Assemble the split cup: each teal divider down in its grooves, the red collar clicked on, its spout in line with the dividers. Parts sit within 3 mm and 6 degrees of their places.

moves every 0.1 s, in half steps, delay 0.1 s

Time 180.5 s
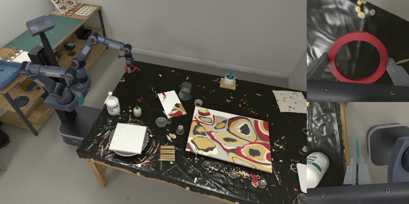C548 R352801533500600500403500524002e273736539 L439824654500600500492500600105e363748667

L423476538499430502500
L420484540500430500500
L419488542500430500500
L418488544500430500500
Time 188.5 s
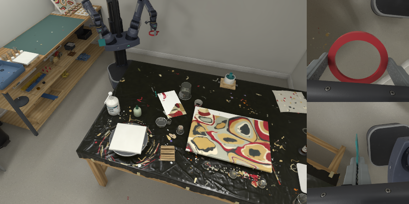C548 R355801755500600500465500594002e315736823 L497814806500600500462500593105e466735875

B504512496
B505515496
B506519495
B508522494
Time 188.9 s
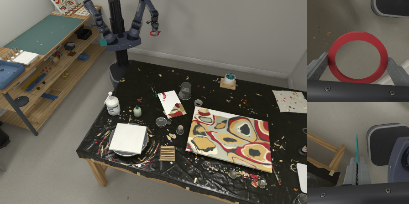C548 R359801756500600500466500594002e319736824 L502814805500600500463500593105e471735874

B509525492
B510528492
B511532491
B512536490
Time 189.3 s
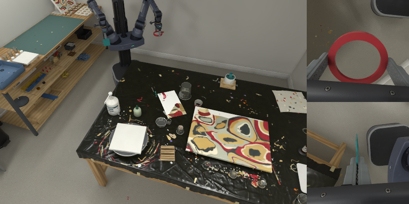C548 R368801757500600500468500595002e329736825 L512814803500600500465500594105e482735873

B513539489
B514541489
B515543488
B517547487
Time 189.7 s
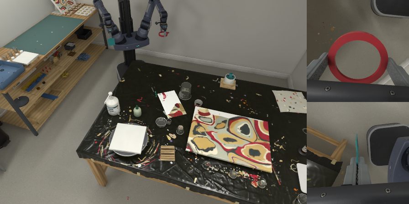C548 R382801759500600500471500596002e345736828 L528814800500600500468500595105e499735871

B518550486
B518551486
B519555484
B519556484
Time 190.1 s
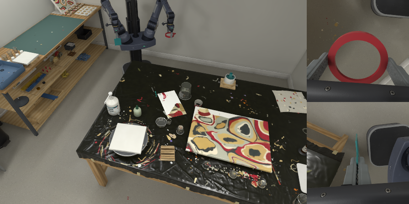C548 R401801760500600500475500597002e366736830 L547814795500600500472500596105e521735867

B520559483
B522562483
B523564482
B523564482
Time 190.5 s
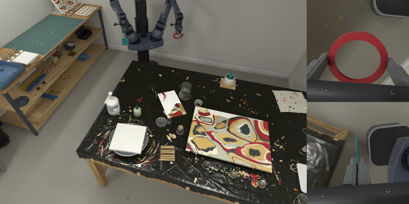C548 R423801760500600500480500598002e391736833 L571814788500600500477500597105e548735862

B524567481
B524568481
B524570480
B525571480
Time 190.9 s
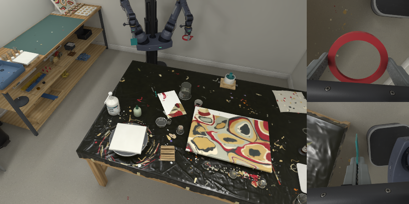C548 R447801759500600500485500599002e418736833 L596814779500600500482500598105e577735854

B526572480
B526573479
B526573479
B526574479
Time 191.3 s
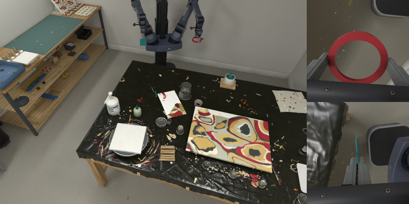C548 R473801757500600500491500600002e449736833 L624814767500600500488500599105e608735844

B526573480
B527576478
B527576478
B527575479
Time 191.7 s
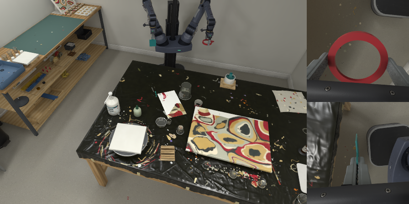C548 R500801753500600500497500600002e480736830 L651814754500600500495500600105e640735831

B527575479
B526574479
B526573479
B526572480
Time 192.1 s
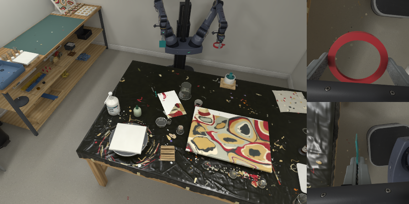C548 R526801747500600500504500600002e512736825 L677815739500600500501500600105e671735816

B526572480
B525570480
B524570480
B524569481
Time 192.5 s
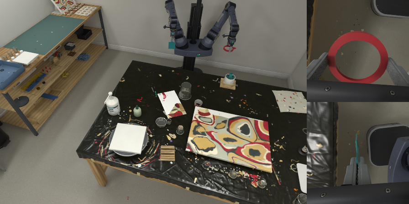C548 R551801740500600500510500600002e542736818 L701814723500600500507500600105e700735800

B524569481
B523566481
B523565481
B522561483
